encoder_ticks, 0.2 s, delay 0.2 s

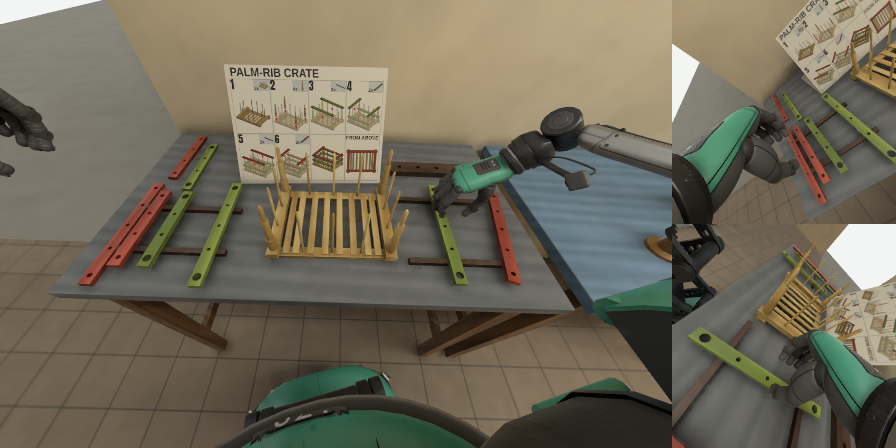R joints 72 91 -74 101 125 -68 -76, 405 -381 82, -1 0 -100, 25 97 0, 40, tips 15 19 124, 21 74 125, 4 75 125, -12 75 122, -27 77 109. L joints 79 80 -48 110 89 -76 9, 492 332 272, 1 0 -100, -94 34 -1, 39, tips 15 -20 124, 21 -74 125, 4 -74 125, -12 -75 122, -27 -77 109. Torso joints 240. Base. Head -14 44. Camera 135 -19 465, 60 -17 -78, -23 -97 3
2865,3083,1203,3198,3466,1277,1187,40,15,19,124,21,74,125,4,75,125,-12,75,122,-27,77,109,2948,2964,1499,3300,3065,1184,2151,39,15,-20,124,21,-74,125,4,-74,125,-12,-75,122,-27,-77,109,240,0,0,2048,1894,2552

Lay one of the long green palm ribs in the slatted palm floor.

2841,3072,1186,3189,3465,1312,1156,40,14,20,124,21,75,125,4,74,125,-12,75,122,-27,77,109,2948,2963,1499,3300,3065,1184,2151,40,15,-19,124,21,-74,125,4,-74,126,-12,-75,122,-27,-78,109,240,0,0,2048,1894,2551
